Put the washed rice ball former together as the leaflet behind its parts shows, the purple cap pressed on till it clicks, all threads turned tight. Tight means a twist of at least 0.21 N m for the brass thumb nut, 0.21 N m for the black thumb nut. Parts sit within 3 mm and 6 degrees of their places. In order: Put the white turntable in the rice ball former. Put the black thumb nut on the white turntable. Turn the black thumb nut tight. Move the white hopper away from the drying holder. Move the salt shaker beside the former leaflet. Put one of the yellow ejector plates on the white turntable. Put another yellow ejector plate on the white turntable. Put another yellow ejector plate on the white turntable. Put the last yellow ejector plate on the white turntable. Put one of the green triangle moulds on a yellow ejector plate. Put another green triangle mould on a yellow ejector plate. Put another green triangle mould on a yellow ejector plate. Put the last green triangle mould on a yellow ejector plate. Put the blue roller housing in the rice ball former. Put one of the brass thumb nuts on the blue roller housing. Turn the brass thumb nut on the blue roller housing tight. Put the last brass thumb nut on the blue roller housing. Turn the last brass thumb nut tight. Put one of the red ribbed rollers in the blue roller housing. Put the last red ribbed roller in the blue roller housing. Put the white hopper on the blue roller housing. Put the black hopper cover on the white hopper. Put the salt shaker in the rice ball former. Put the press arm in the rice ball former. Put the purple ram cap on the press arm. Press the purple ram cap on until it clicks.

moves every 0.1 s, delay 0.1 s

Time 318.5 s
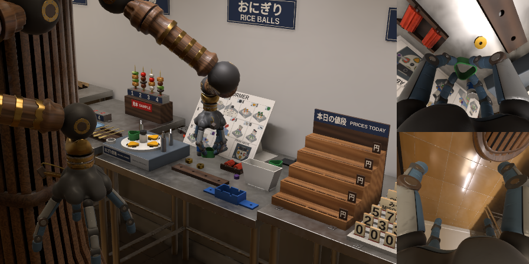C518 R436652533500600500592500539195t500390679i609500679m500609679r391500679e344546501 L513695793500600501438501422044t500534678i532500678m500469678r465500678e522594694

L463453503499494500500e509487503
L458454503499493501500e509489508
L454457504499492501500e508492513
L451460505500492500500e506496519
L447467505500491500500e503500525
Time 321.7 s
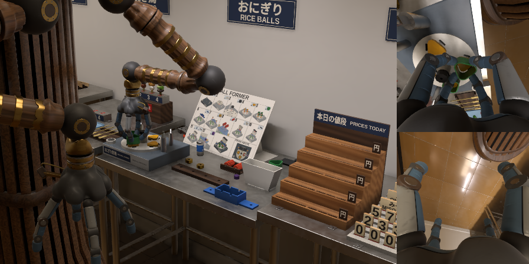C518 R436652533500600500592500539195t500390679i609500679m500609679r391500679e344546501 L433684798500600500479500402044t500534678i532500678m500469678r465500678e512606731

L499505501
L499505501
L500504501
L500503501
L499503500
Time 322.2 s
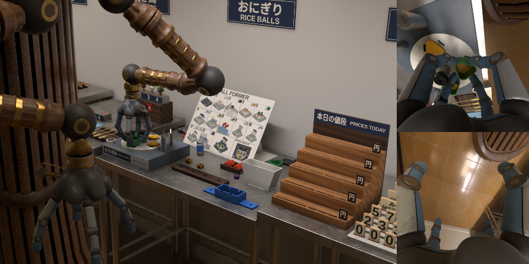C518 R436652533500600500592500539195t500390679i609500679m500609679r391500679e344546501 L433686798500600500479500402045t500534678i532500678m499469678r464501678e512607731

L499502500
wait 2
Lt500497499i494500498m500504498r506500498
Lt500499500i499500500m500501500r501500500
Lt500501500i501500500m500499500r499500500
Lt500502500i502500500m500498500r499500500
Lt500502500i502500500m500498500r498500500
Lt500502500i502500500m500497500
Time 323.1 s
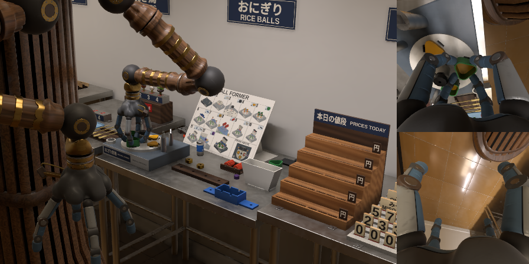C518 R436652533500600500592500539195t500390679i609500679m500609679r391500679e344546501 L433687798500600500479500402048t500536679i534500679m499468678r462501679e512607731

hold
Lt500500499
Lm501498500r501500500
hold
Lr501500499
hold
Lm501499500
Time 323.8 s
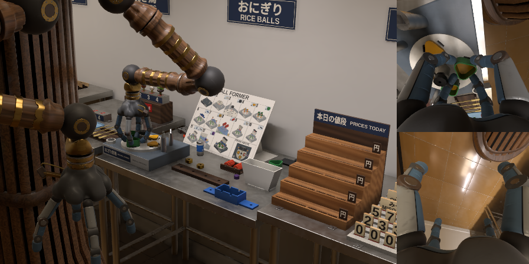C518 R436652533500600500592500539195t500390679i609500679m500609679r391500679e344546501 L433687798500600500479500402052t500537678i535500679m499465678r462501679e512607731

hold
hold
L500494501t500506501i508500500m501490500r494500501
L500487501t500512501i513500500m502482500r489500501
L503479500i513500500m502481500
L510472499i508500500m501489500r493499500e512488499
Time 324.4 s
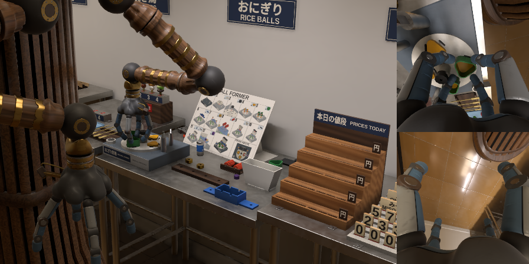C518 R436652533500600500592500539195t500390679i609500679m500609679r391500679e344546501 L433684798500600500479500402065t500542678i541500679m500458678r458501679e512606731

L524467498500499499500
L538465496500498499500m504498501
L547467494500498500500m500503501
L552471493499498500500e529464469
L554474493499497500500m499504500e527461468
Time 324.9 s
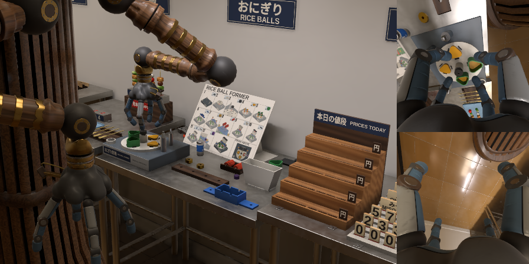C518 R436652533500600500592500539195t500390679i609500679m500609679r391500679e344546501 L449666796500600501482501402082t500549679i549500679m501447679r451500679e523595723

L555476494m500502500e523463465
L556478494499498500500e518465464
L556478493499497500500e515465464
L557480493500497499500e512466465
L557482493500498499500e508469467
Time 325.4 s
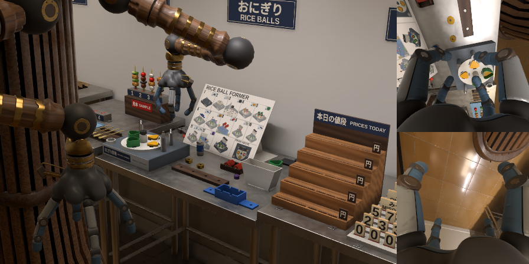C518 R436652533500600500592500539195t500390679i609500679m500609679r391500679e344546501 L480652791499600500487500401078t500549679i549500679m500450679r451500679e535574704

L558484493500498499500e505471469
L559486494500498500500e503474472
L559488493499497500500e502477476
L559490493500497499500e501478480
L559492494500498499500
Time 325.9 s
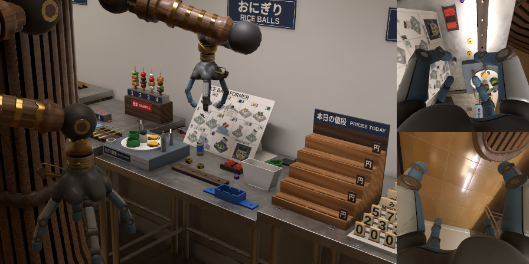C518 R436652533500600500592500539195t500390679i609500679m500609679r391500679e344546501 L514644787499600500492500400078t500549679i549500679m500450679r451500679e538559687

L560494493500498499500
L560496493500498499500e500488490
L560498493500498499500e501489495
L560502493500498499500e501494499
L559507493500498499500e501499503
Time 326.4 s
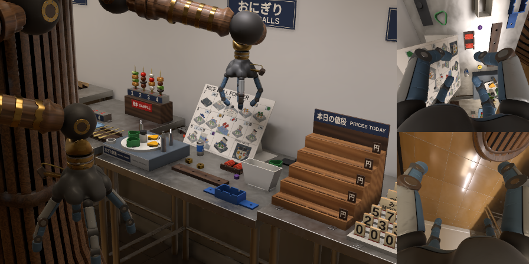C518 R436652533500600500592500539195t500390679i609500679m500609679r391500679e343546501 L548641782499600500497500400078t500549679i549500679m500450679r451500679e538551681

L556517494500497499500e501505507
L551528495e500512510
L541541496500498498500e499520514
L531550497500498498500e498525517
L520557499e496529518
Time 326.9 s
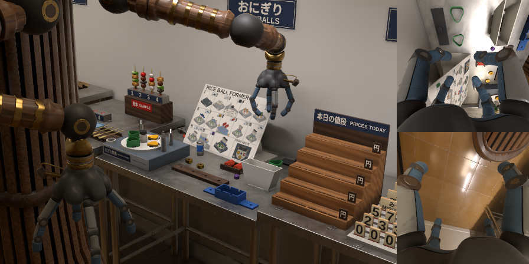C518 R436652533500600500592500539195t500390679i609500679m500609679r391500679e343546501 L578653778499600500502500400078t500549679i549500679m500450679r451500679e539555686

L510560500500499498500e494532518
L502558501e492532516
L498552501e492529515
L497545501e492525514
L497537502e493521513
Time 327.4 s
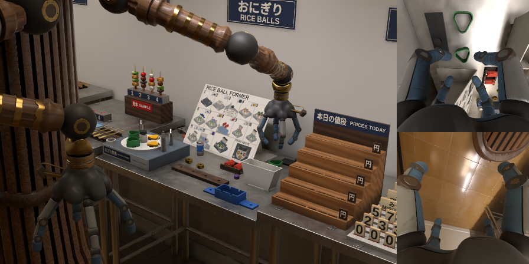C518 R436652533500600500592500539195t500390679i609500679m500609679r391500679e343546501 L584683777499600500503500400078t500549679i549500679m500450679r451500679e536571696

L498527502
L498518501
L498511501
L498505501
L498502501
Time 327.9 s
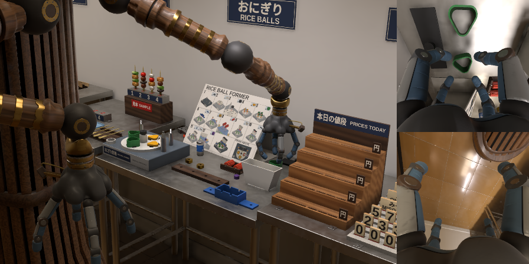C518 R436652533500600500592500539195t500390679i609500679m500609679r391500679e343546501 L584697777500600500503500400078t500549679i549500679m500450679r451500679e533579701

hold
hold
hold
L499506500t500496500i495500500m500505500r505500500
L498512500499499500500
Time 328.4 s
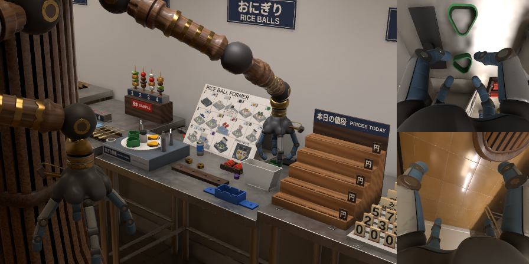C518 R436652533500600500592500539195t500390679i609500679m500609679r391500679e343546501 L584698778500600500503500400078t500549679i549500679m500450679r451500679e533579701

L498513500t500496500m500505500r505500500
L499511501500500500500t500496500i495500500m500505500r505500500
L499508501t500496500i495500500m500505500r505500500
L499504500t500496500m500505500r505500500
L499501500t500496500i495500500m500505500r505500500
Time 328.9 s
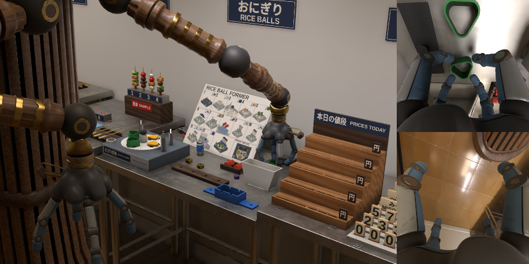C518 R436652533500600500592500539195t500390679i609500679m500609679r391500679e343546501 L584704777500600500504500400063t500542679i541500679m500458679r459500679e531583704

Lt500496500i495500500m500505500r505500500
Lt500496500i495500500m500505500r505500500
Lt500496500i495500500m500505500r505500500
Lt500496500i495500500m500505500r505500500
Lt500496500i495500500m500506500r505500500
Lt500499499i497500498m500504498r504500498
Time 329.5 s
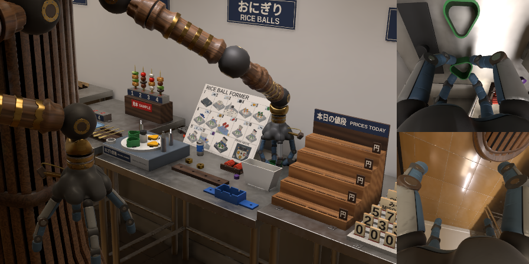C518 R436652533500600500592500539195t500390679i609500679m500609679r391500679e343546501 L583704777500600500504500400050t500535679i535500679m500465680r466500679e531583703

Lt500496498i492500496m500508496r508500496
Lt500493496i488500494m500512494r512500494
L499494501t500492497
L499487501e505491497
L500476501i489499496
L500466501
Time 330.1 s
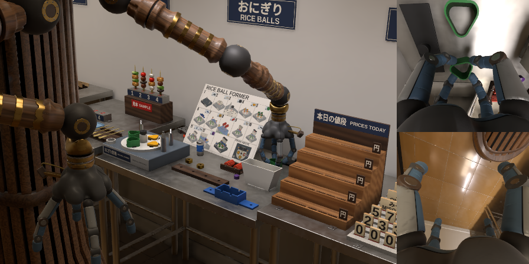C518 R436652533500600500592500539195t500390679i609500679m500609679r391500679e343546501 L583702777500600500504500400048t500535678i533501678m500467679r467500678e532581702

L499454501500502500500e509477484
L499445500500503501500e510471483
L498439501500504501500e509469482
L493439502500506501500e508470483
L476447505499509501500e505474483
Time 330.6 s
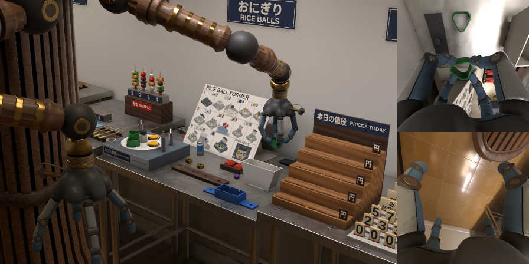C518 R436652533500600500592500539195t500390679i609500679m500609679r391500679e343546501 L583675777501600500500500400048t500534678i533500678m500467679r467500678e536567692

L459458508499512501500e501483483
L446473510500515501500e498494486
L439484511500516501500e497501490
L437488512499516501500e497506495
L437489512499516502500e497510499
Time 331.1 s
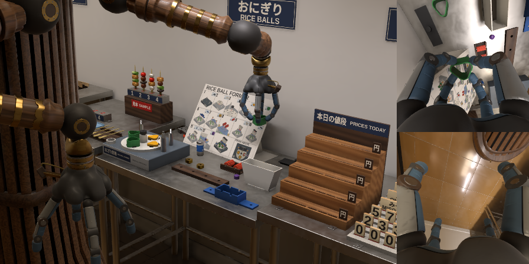C518 R436652533500600500592500539195t500390679i609500679m500609679r391500679e343546501 L561655781501600500476501403048t500534678i533500678m500467679r467500678e537559683

L436492512500516502500e497511502
L436494512500516501500e496516505
L435496512500516501500e496519510
L435499512500516501500e496521514
L436503512500516501500e494525518
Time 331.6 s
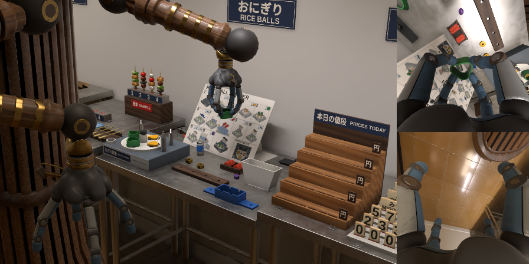C518 R436652533500600500592500539195t500390679i609500679m500609679r391500679e343546501 L526650787501600500447501415048t500534678i533500678m500467679r467500678e535566685

L437506512499516501500e492530522
L437509512499516501500e490532524
L438511511500516501500e488533525
L438513511500516501500e484536527
L438515511500516501500e479539529
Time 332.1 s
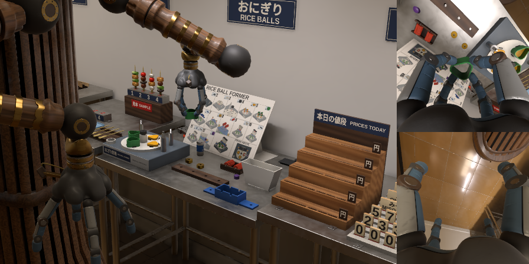C518 R436652533500600500592500539195t500390679i609500679m500609679r391500679e343546501 L491654792500600500423500436048t500534678i533500678m500467679r467500678e530583697

L439516511500516500500e476539530
L441518511500515500500e473538529
L449525509500514501500e472534521
L461533507500512501500e474528512
L477536504500507500500
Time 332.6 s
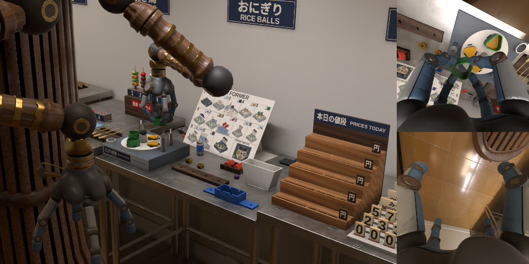C518 R436652533500600500592500539195t500390679i609500679m500609679r391500679e344546501 L458664798500600500408500462048t500534678i533500678m500467679r467500678e516604713

L491534502500503500500
L498527501501502500500
L500519500r511498496
L499511500
L499505501
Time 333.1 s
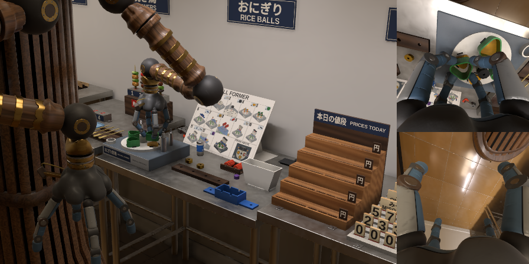C518 R436652533500600500592500539195t500390679i609500679m500609679r391500679e344546501 L452681799500600500405500469048t500534678i533500678m500467679r467500678e509611713

L499502501
hold
hold
L500500501500499500500
L500502501499497500500e505495503
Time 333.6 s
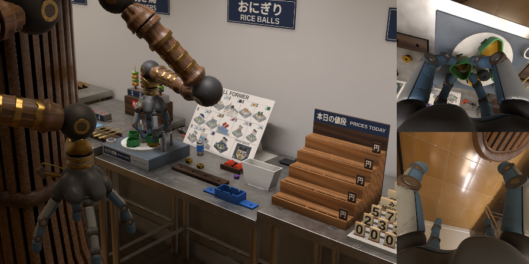C518 R436652533500600500592500539195t500390679i609500679m500609679r391500679e344546501 L452682799500600500405500469048t500534678i533500678m500467679r467500679e509611712

L500503501499496500500
L500504501500497500500
L500505501
L499505500500502500500
L498504500500504500500
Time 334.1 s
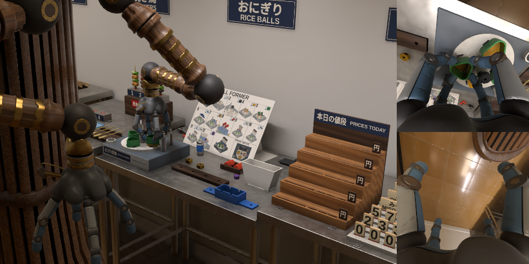C518 R436652533500600500592500539195t500390679i609500679m500609679r391500679e344546501 L453684799500600500406500465048t500534678i533500678m500466679r467500679e510610713

L499504501
L499505501i489498496r511500496
L499504501
L499502501
L499501501
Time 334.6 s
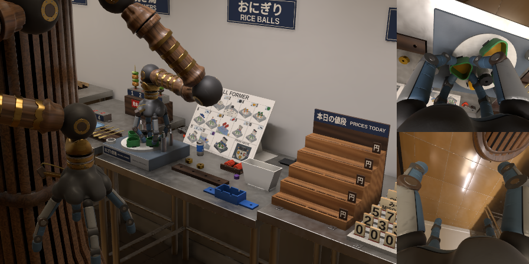C518 R436652533500600500592500539195t500390679i609500679m500609679r391500679e344546501 L452686799500600500405500468048t500534678i533500678m500466679r467500679e509611713

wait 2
Lt500497499i495499498m500506498r506499498
Lt500501500i499500500m500501500r501500500
Li501500500m500499500r499500500
Lt500502500i502500500m500499500r498500500
Lt500502500i502500500m500498500r498500500
Lt500502500i502500500r498500500
Lt500501500m500498500
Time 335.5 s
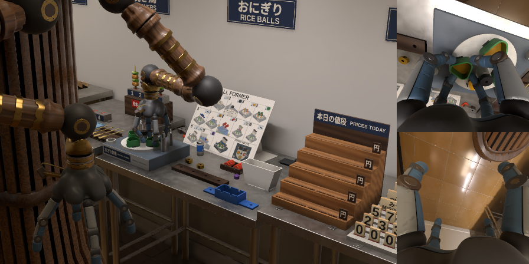C518 R436652533500600500592500539195t500390679i609500679m500609679r391500679e344546501 L452686799500600500405500468053t500537679i536500679m500464679r464500679e509611713

hold
Li501500500r498500500
Li501500500m500499500
Lt500501500i501500500
Li501500500
Li501500500
L500497501t500505501i506500500m500495500r495500500
L500491501t500510501i511500500m500489500r489500500
L500483501t500510500
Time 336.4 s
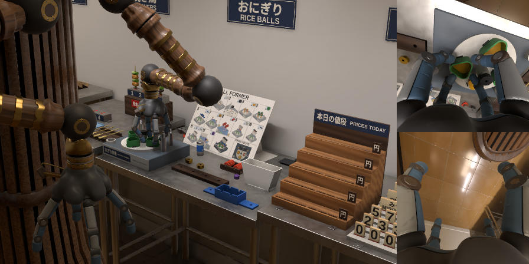C518 R436652533500600500592500539195t500390679i609500679m500609679r391500679e344546501 L452685799500600500405500468061t500541679i541500679m500460679r460500679e509611713

L500474501e506495503
L505464499500498500500e511490503
L514455497499496500500e516484499
L526456494499494500500e521477492
L540464490499492500500e526470481
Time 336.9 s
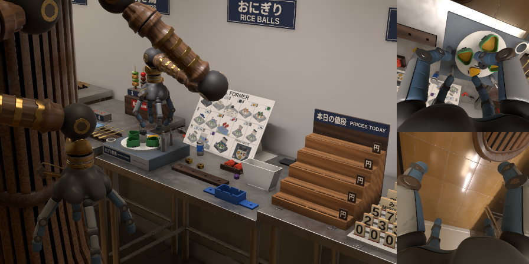C518 R436652533500600500592500539195t500390679i609500679m500609679r391500679e344546501 L457666798500600500407500464078t500549679i549500679m500451679r451500679e514606713

L551475487500490500500e526466470
L557486486500489500500e523465464
L559495485499490500500e518467463
L559501485499490500500e513469464
L559505486500490500500e510470466
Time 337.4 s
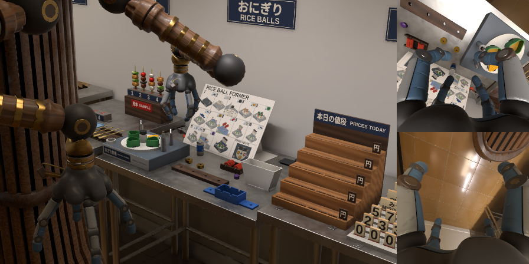C518 R436652533500600500592500539195t500390679i609500679m500609679r391500679e344546501 L487657790499600500415499447078t500549679i549500679m500451679r451500679e527589697

L558508486500490499500
L558509486500489499500
L558511486500489499500e504479478
L558513486500490499500e504480483
L557515486500490500500e502484486
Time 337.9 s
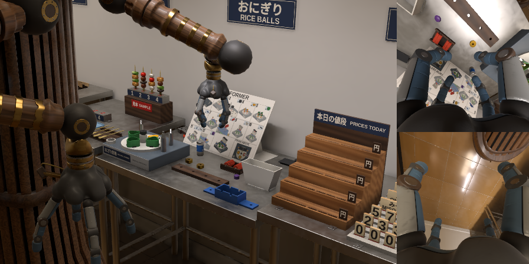C518 R436652533500600500592500539195t500390679i609500679m500609679r391500679e344546501 L520662781500600500428500430078t500549679i549500679m500451679r451500679e530575681

L557516486500490500500e501488490
L556518487500489499500e501492494
L555520487500489499500e502495498
L554522486500490499500e502497502
L554523487500490499500e502500506
